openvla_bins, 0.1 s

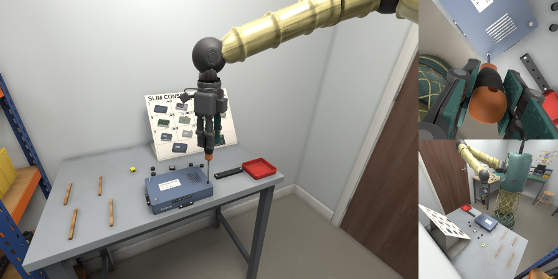R -1 0 580, 0 90 44, 47 -39 79, 31. Base. Camera 472, 1 -90 -44

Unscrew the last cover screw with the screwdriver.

128 128 129 127 94 110 49 128 128 128
